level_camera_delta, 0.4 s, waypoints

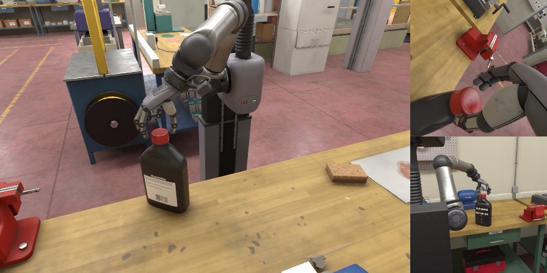R -112 305 523, 0 100 0, -97 0 -23, 51, tips 13 10 105, 20 72 106, 5 74 105, -8 34 55. Camera 547, -1 52 85, 100 1 0

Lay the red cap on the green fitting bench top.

R501508500500500500505t500495500i500501500m500499500r500500501
